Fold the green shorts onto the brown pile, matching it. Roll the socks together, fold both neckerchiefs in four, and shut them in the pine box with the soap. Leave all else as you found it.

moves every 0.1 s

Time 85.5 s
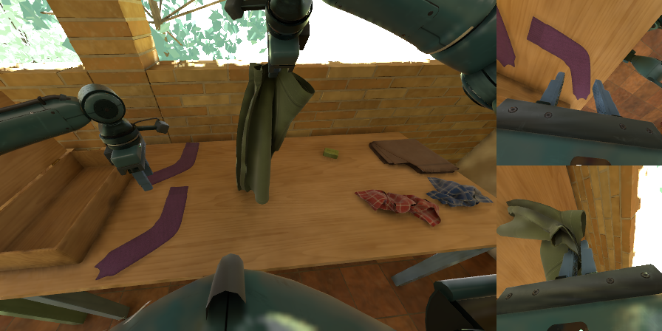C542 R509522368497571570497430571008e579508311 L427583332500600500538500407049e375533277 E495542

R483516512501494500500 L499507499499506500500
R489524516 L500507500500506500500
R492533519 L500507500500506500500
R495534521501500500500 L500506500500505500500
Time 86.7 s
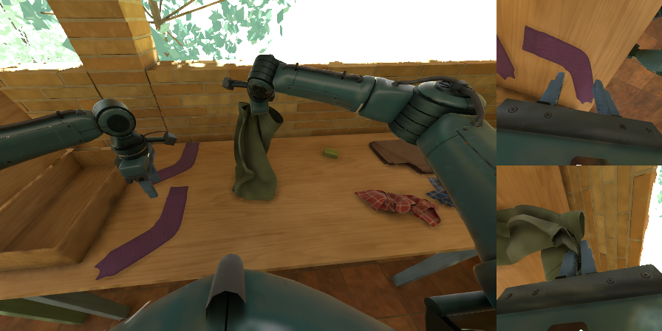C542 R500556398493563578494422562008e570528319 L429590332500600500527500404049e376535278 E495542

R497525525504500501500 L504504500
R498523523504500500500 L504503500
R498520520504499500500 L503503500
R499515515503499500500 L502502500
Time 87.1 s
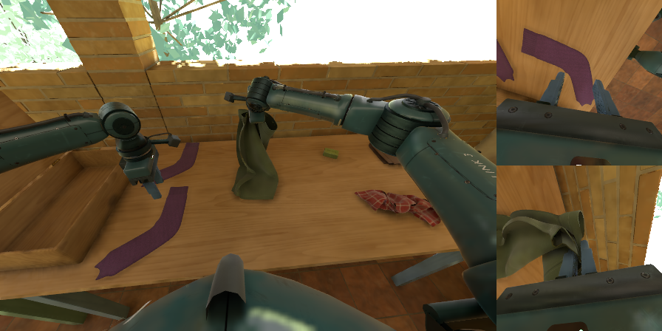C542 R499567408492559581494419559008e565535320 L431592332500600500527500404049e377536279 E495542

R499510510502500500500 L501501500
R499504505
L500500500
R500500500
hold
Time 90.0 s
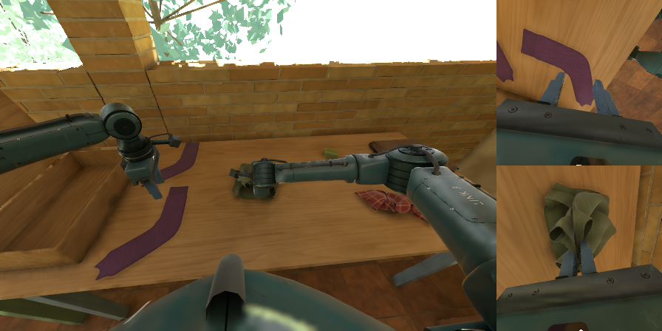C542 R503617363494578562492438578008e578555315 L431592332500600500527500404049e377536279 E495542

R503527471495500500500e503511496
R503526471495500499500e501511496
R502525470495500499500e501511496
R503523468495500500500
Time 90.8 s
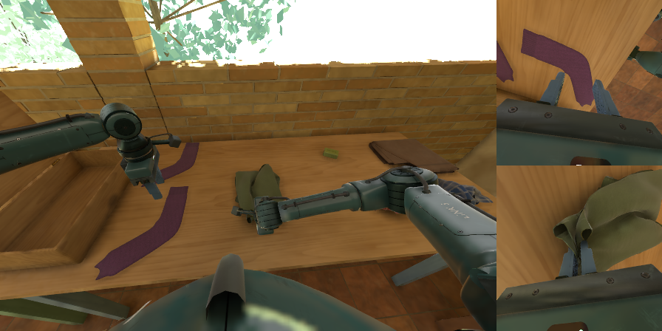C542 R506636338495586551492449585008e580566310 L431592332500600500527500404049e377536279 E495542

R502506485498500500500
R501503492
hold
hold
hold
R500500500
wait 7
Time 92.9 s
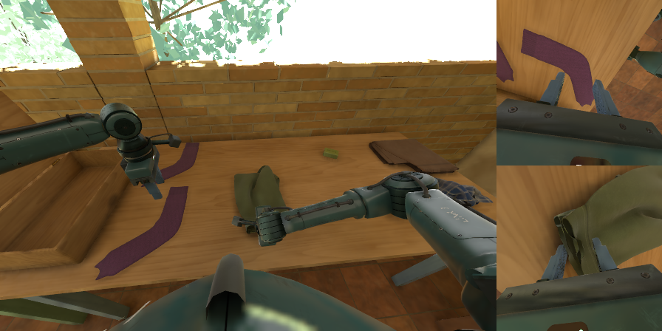C542 R507637331495587550492450586045e581567309 L431592332500600500527500404049e377536279 E495542

R500499498
hold
hold
R501497493497500500504
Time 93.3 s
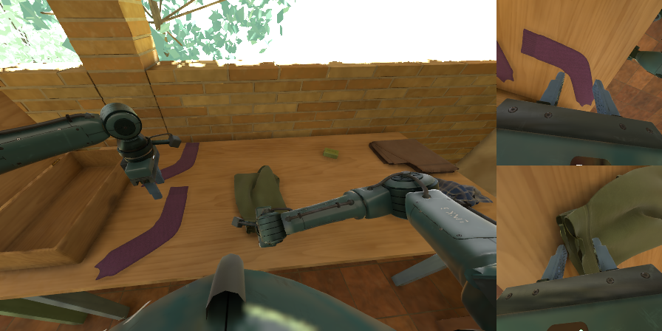C542 R507637330495587549492450586045e581567309 L431592332500600500527500404049e377536279 E495542

R502493485494500499513
R504489479491500499500e504491502
R506485477488500499505
R508482484489500499500
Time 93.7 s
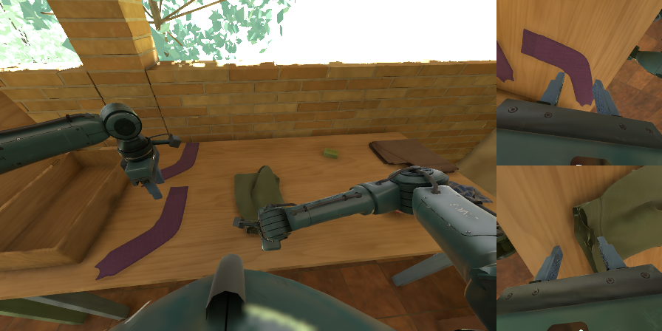C542 R509632321496593536491464593061e583564309 L431592332500600500527500404049e377536279 E495542

R510481493491500499500
R515481499493500499500
R521481502494500499500
R527480504494500500500
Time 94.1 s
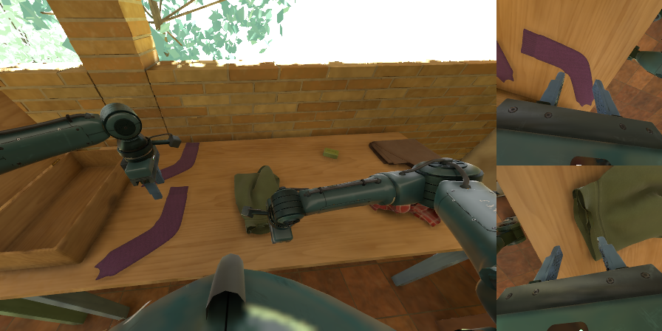C542 R516623321497596527490473596061e591558308 L431592332500600500527500404049e377536279 E495542

R532479505494501500503
R538478507495501499500
R540478509495500499500
R534482509496500500500
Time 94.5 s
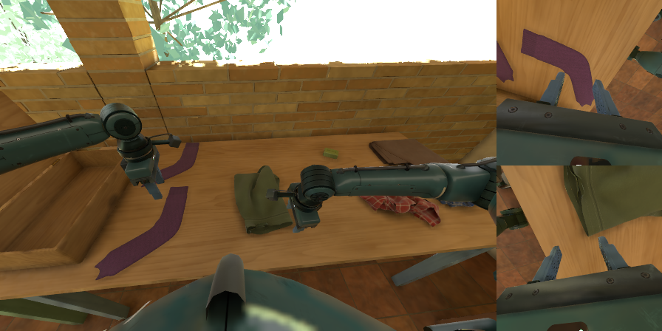C542 R532614324498598519490481598064e605549300 L431592332500600500527500404049e377536279 E495542

R525488507497500500500
R513494504
hold
hold
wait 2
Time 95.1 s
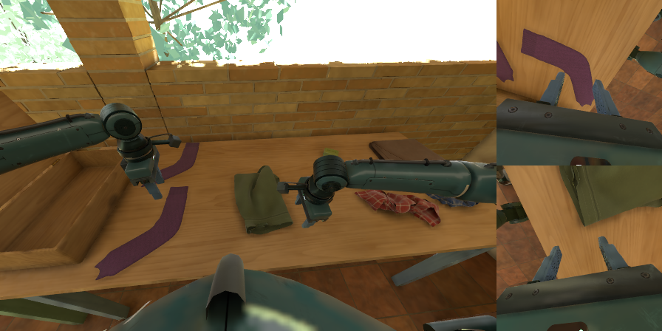C542 R537612326498598518490482598064e610546295 L431592332500600500527500404049e377536279 E495542

R500501501 L508502499501501499503
R500502502499500501500 L517505497501502498505
R499503503498500503500 L527508496502503497500e507502509
R499504503499499504500 L535511496503504496503e509502511
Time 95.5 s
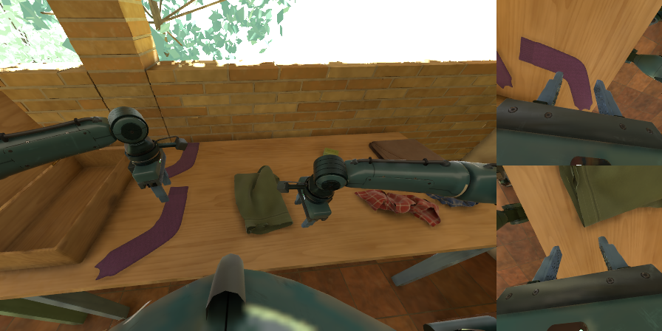C542 R537613326496599516491484598064e610547295 L438594331503600502525501403054e379537282 E495542

R498505505499499504500 L542514495504505495500
R497507506498500505500e501499499 L547517494505505494504
R496509506498500505500e501501499 L548520496505505493500
R497510506498499505500e500503499 L546522497505506493503
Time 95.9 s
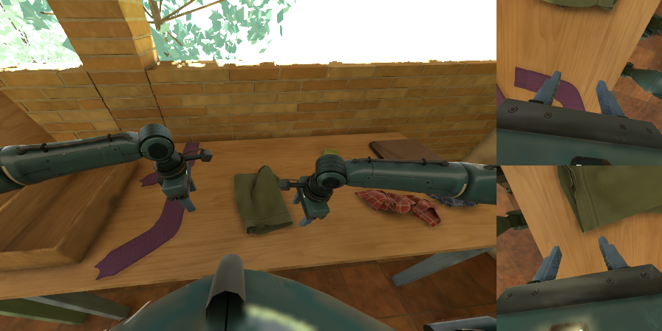C542 R536615329490599514491485599064e611547294 L457601329511599508518506402061e385541288 E495542

R497511506498499505500 L545523498505506493500
R497512507498499505503 L543524499505505493500
R496513507499499504500 L541526501504504495500
R496513507499500503500 L539527502502503497503
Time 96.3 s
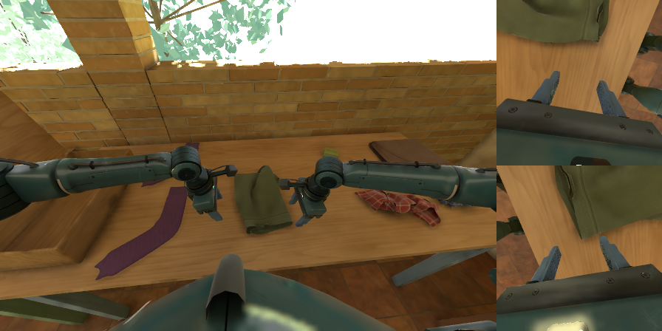C542 R534621332483598511490488599067e610549294 L476611329521597513511511401064e394549295 E495542

R496516508 L538530503501502498500
R496518508 L536532503
R496518507 L531531503e531517511
R497516507 L526528502e527514508
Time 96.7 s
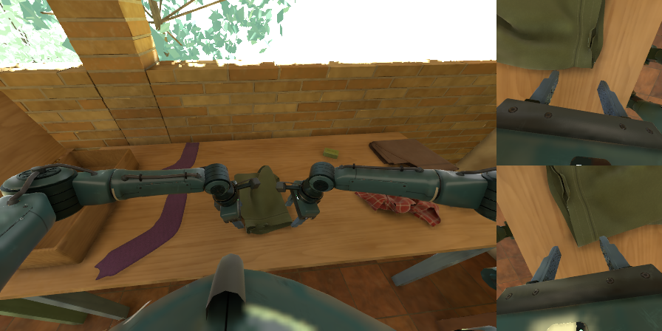C542 R533628335481598510491488599067e607553296 L491625330523596513509511401067e408557301 E495542

R498513505 L519522501
R498509504 L513516501
L506508501
hold
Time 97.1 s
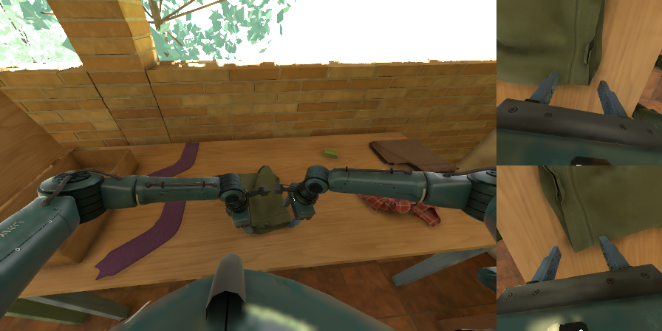C542 R532632337481598510491488599067e605555298 L497632330523596513509511401067e414561302 E495542

hold
R500500500
L500500500
hold
R500502500 L501501500
R500504501 L501504500
R501508502 L502508500
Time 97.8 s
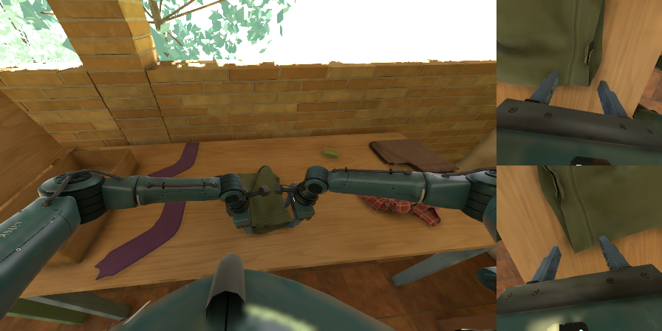C542 R532633337481598510491488599067e605555298 L497633330523596513509512401067e415562302 E495542

R501511502 L503511500
R500513503 L504513500
R499514503 L505514500
R500512503 L504512501
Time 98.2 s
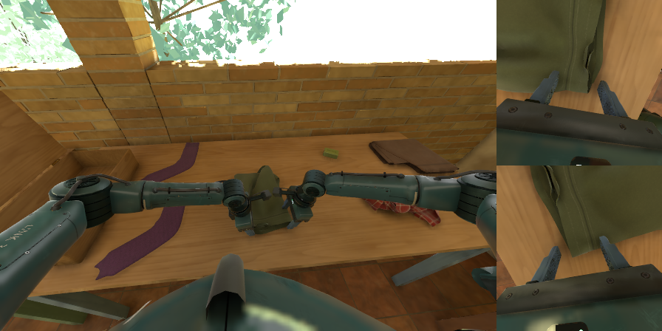C542 R532638338481598510491488599067e604558298 L499638331523596513509511401067e417565302 E495542

R500509502 L503509501
R500505502 L502505500
hold
hold
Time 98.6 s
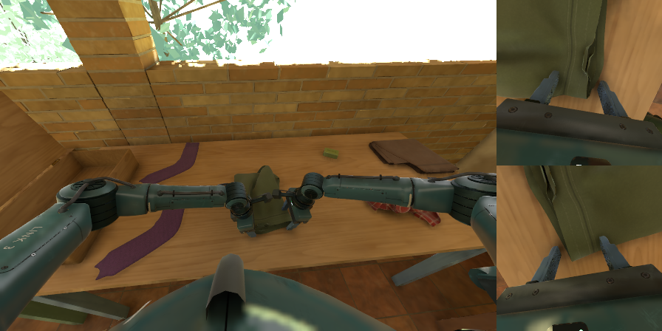C542 R532641339481598510491488599067e603559299 L500640331523596513509512401067e419566302 E495542

L499500500
hold
hold
R500502500 L500502500
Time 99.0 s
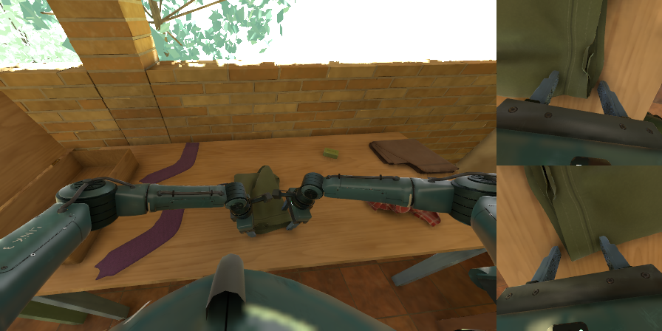C542 R532641339481598510491488599067e603559299 L500640331523596513509512401067e418566302 E495542

R500503500 L500503500
hold
hold
hold
R500502500 L500502500
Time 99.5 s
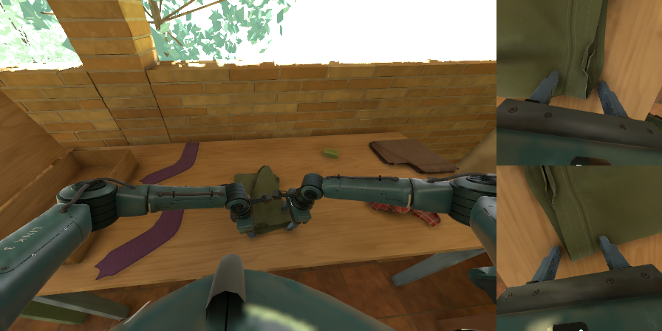C542 R532641339481598510491488599067e603559299 L500641331523596513509512401067e418567301 E495542

R500503500 L500503500
hold
hold
hold
R500502500 L500502500
